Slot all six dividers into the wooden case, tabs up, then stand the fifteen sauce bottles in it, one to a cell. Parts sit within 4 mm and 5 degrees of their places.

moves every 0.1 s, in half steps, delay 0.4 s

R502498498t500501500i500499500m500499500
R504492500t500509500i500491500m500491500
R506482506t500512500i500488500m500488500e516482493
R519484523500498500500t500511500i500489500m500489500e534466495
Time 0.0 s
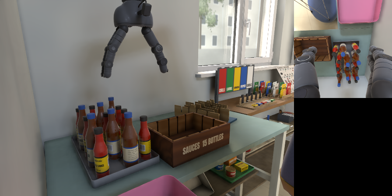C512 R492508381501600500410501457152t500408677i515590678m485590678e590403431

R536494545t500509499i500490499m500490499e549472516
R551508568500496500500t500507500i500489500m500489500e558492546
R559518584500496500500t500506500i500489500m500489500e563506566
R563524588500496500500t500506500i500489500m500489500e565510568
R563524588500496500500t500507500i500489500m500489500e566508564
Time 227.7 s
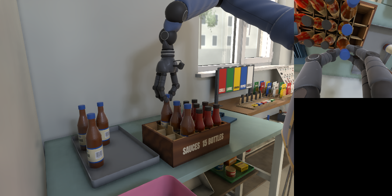C512 R522546447497600499422498438013t500482675i515518677m485518677e602419512

hold
R500498498t500517493i500485494m500486494
Rt500506498i500495498m500495498
R502498496t500499500i500501500m500501500
Rt500498500i500502500m500502500
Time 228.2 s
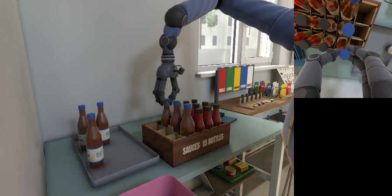C512 R521549447497600499422497438013t500482675i515518677m485518677e600420512

Rt500497500i500503500m500503500
Rt500496500i500504500m500504500
Rt500493500i500507500m500506500
Rt500493501m500505501
R500498498t500494501i500504501
Rt500498501
Rm500501500
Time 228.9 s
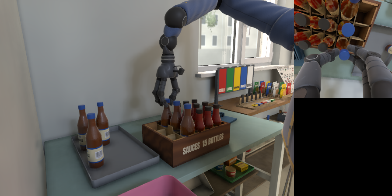C512 R521549447497600499422497438022t500477676i515522677m485522677e601420512

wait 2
R502482496t500498500i500502500m500503500
R502464496
R500438496m500502500
R494422492e525462483
R475426481
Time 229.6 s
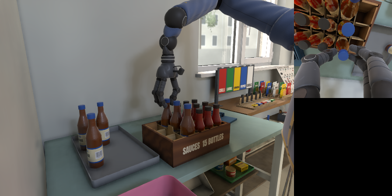C512 R521549447497600499422497438033t500471677i515527678m485527678e601420512

R453446468
R426474455
R410492445500500498500e410492445
R404498440e404494438
R404496438502500500500e408500437
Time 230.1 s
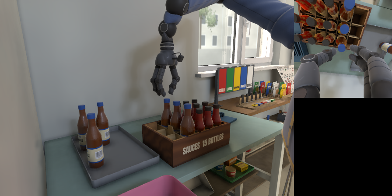C512 R518533444497600499422497438037t500470677i515529678m485529678e602411507

R406498438e410508439
R404498438500500500500e411510435
R402498440e415512433
R402500440e417516431
R402498440e421516427
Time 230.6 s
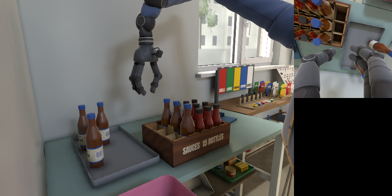C512 R494532430499600500422499438037t500470677i515529678m485529678e578410490

R404498440e423518423
R406498440500500500500e427520421
R412500443
R430514457
R455530470
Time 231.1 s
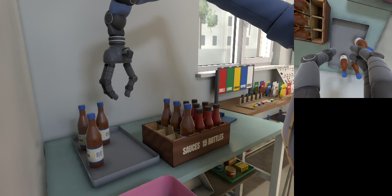C512 R468532415500600500422500438037t500470677i515529678m485529678e556413470

R477530485
R492522492
R500512498
R502506498
hold
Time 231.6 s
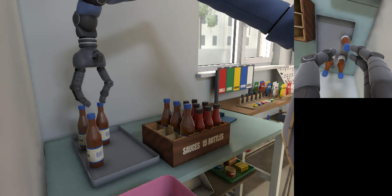C512 R450536403501600500422500438037t500470677i515529678m485529678e543419456

hold
hold
hold
hold
R502498500
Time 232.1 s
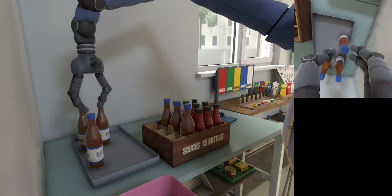C512 R449539403500600500422500438037t500470677i515529678m485529678e543420457

hold
R502500498
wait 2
R498508494502500500500
R494522492
R494538492e482522491
R498544496t500504500i500495500m500496500
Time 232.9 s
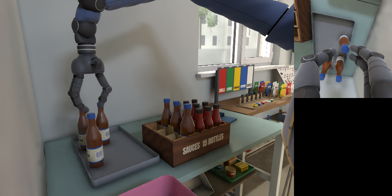C512 R450539403500600500422500438037t500470677i515529678m485529678e543421457

R502538498t500512500i500487500m500488500
R502524498t500512500
R502510498t500508500i500493500m500493500
R502504498t500506497i500495497m500496498
Rt500515493i500489495m500489495
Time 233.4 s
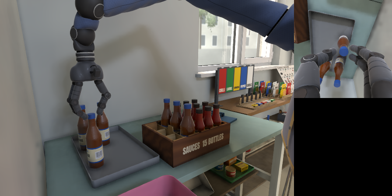C512 R448547403500600500422500438033t500471677i515527678m485527678e539425456

Rt500523488i500482492m500482492
hold
Rt500524489i500481493m500480493
hold
hold
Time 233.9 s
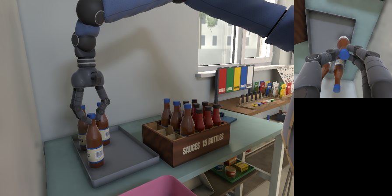C512 R449550403500600500422500438015t500481676i515518677m485519677e539426457

R502484496m500480492
R502468496
R504440498
R510418498e522456489
R532414501500496500500e536448501
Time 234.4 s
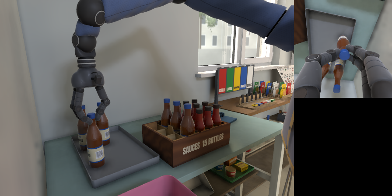C512 R449550403500600500422500438013t500482675i515517677m485518677e539426457

R558426502500490500500
R584448505500486500500
R596462506500484500500
R604470506500482500500e562468552
R606468506500482498500e566468550
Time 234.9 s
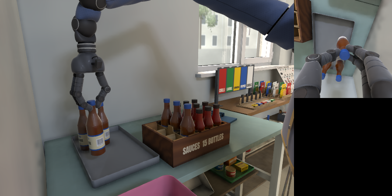C512 R453534403499600500423500436013t500482675i515517677m485519677e548415459

R606468504500482498500e568470549
R606468504498484498500e568474547
R606468504498484498500e570474547
R604468504500482498500e572478545
R604468504500482500500e574480543
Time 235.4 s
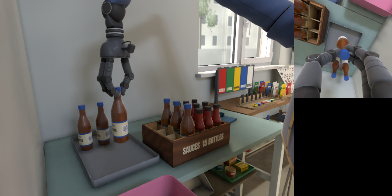C512 R479526405498600500434499425013t500482675i515517677m485519677e566406473

R604470504500482500500e576482543
R598470504498484498500e574484539
R590478505498486498500e565492534
R566498501500488498500e543500528
R542516498500492498500e515510521
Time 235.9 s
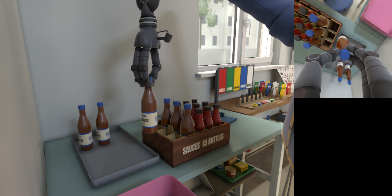C512 R506519408497600499446498416013t500482675i515517677m485519677e586399485

R520522497e499514514
R506516498e496512510
R502508498e496508506
R502500498e498506504
R502496496e500504504
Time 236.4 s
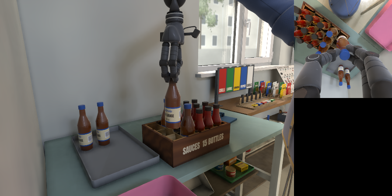C512 R524519409497600498455497411013t500482675i515517677m485519677e595399491

Re502504504
hold
hold
R502498498
R502502496
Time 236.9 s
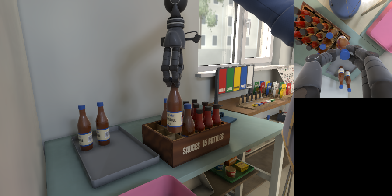C512 R525521409498600498455497411013t500482675i515517677m485519677e594400491

R502506496
R500510496
R500518496
R502526496e484516507
R502536498e480520509
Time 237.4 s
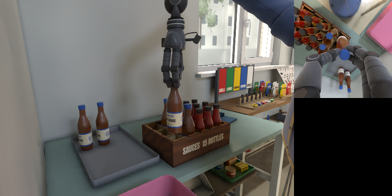C512 R525522409498600498455497411013t500482675i515517677m485519677e593401491

R500542498e476524509
R500546498e474528509
R502548496e474530509
R502544496e476528509
R502540498e478526509
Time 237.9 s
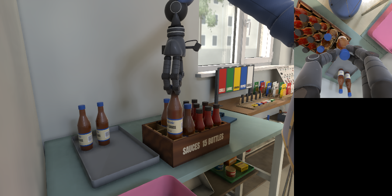C512 R525531409498600498455497411013t500482675i515517677m485519677e588405492

R500532498e482522509
R502524498e486520507
R502516496e490516506
R500510496e494512506
R500506498e496508504
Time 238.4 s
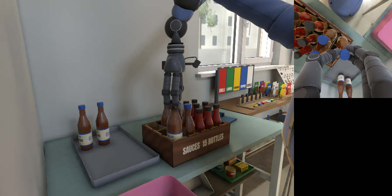C512 R525544409498600498455498411013t500482675i515517677m485519677e580411493

R500504498e498508506
Re500506506
R502500498t500517492i500486494m500484493
Rt500506498i500495498m500494498
R502498496t500499500i500501500m500501500
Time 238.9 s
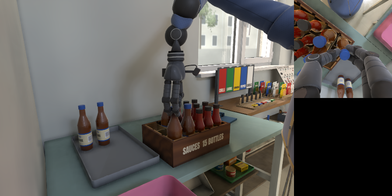C512 R525549409498600498455497411013t500482675i515517677m485519677e578414494

Rt500498500i500502500m500502500
Rt500497500i500503500m500503500
Rt500496500i500504500m500504500
Rt500493500i500509500m500507500
Rt500492500i500507500m500505500
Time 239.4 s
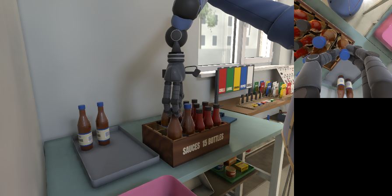C512 R525549409498600498455497411017t500480676i515518678m485520678e578414494

Rt500493500
Rt500497501
Rt500501501
hold
hold
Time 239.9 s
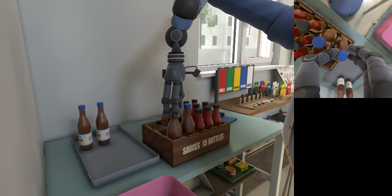C512 R525549409498600498455497411033t500471676i515526678m485527678e578414494

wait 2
R500484498t500498500i500502500m500502500
R500468498
R500442498e536470499
R496424498e544460496
R480426507e538466497
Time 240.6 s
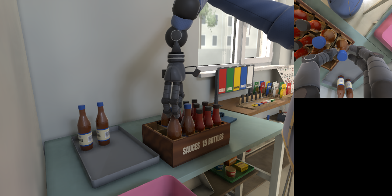C512 R525548409498600498455497411033t500471677i515527678m485527678e578414494

R459446518e518482495
R431470531e496498494
R413488539e478508491
R404498544502500500500e468514489
R404498544502500500500e463514485
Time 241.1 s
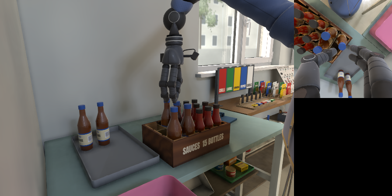C512 R520533411498600498455497411036t500470677i515529678m485529678e586406492

R404498544502500500500e461514481
R402500546e457514478
R402500546e455516476
R402500546504500502500e453516474
R404500546e451518470
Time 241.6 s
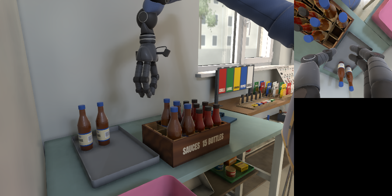C512 R496531423499600498455498411036t500470677i515529678m485529678e579408489

R404500544e449518466
R402498544e445520462
R404498544502500502500e442522458
R406502544
R413506539504500502500
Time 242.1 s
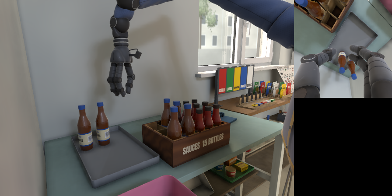C512 R470532435500600499455499411036t500470677i515529678m485529678e566411481

R435516528
R459530516
R480530507
R494522500
R500512498
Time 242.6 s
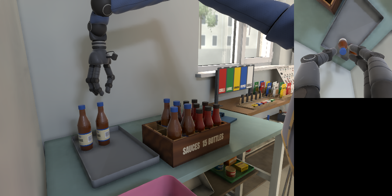C512 R447533446501600500455500411036t500470677i515529678m485529678e553418471

R502504496
R502500496500500500500
hold
hold
hold
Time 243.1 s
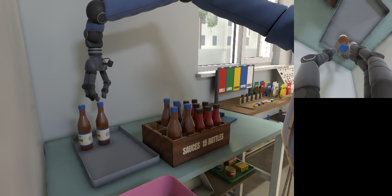C512 R444539447500600501455500411036t500470677i515529678m485529678e550421471

R502510498
R504524500e490514502
R504538500
R502544498t500504500i500497500m500497500
R502538496t500512500i500489500m500489500
R502522496t500512500
R502508498t500511500i500489500m500489500
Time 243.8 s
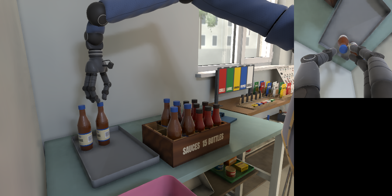C512 R444543448500600500455500411036t500470677i515529678m485529678e549423472

R502504498t500506497i500496498m500496498
Rt500515492i500490495m500490495
Rt500523487i500484492m500483492
hold
Rt500522489i500484494m500483493
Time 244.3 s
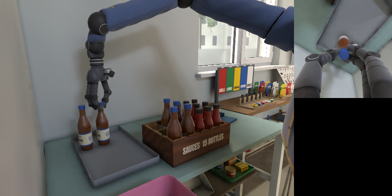C512 R445550448500600500455500411017t500480677i515519678m485519678e548427474

Rt500523489i500483493m500482493
hold
R500488496
R500476496
R502454496
R506428496e511466484
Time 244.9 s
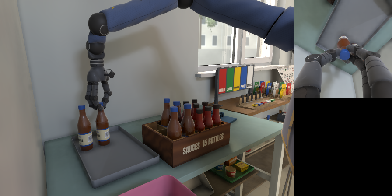C512 R445551448500600500455500411013t500482675i515518676m485518676e548427474

R524412491e526454489
R547418480e538454505
R569432473e551458520
R583442469498500500500e557460528
R591446467e563462532
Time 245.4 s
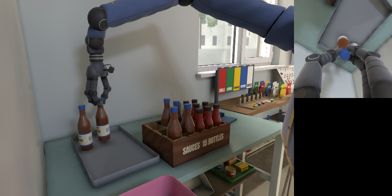C512 R445541448500600500455500411013t500483675i515518676m485519677e552420472

R593448464e563464530
R595448464e563466528
R595448464498500498500e565468528
R593448462e565470526
R593448464e565472524
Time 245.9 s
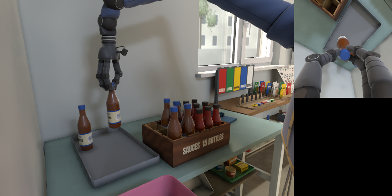C512 R465525441498600500455499411013t500483675i515518676m485519677e569408480

R593448462498500500500e567474521
R593448464e567476521
R593454464e563480520
R591468465e557488522
R577496469e541500522
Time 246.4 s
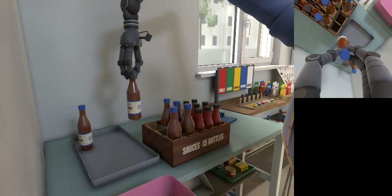C512 R490513432498600499455498411013t500483675i515518676m485519677e588399487

R559528476498500498500e519514527
R537550485e497524526
R518558491e483530523
R506548494e481528517
R502528494e488518512
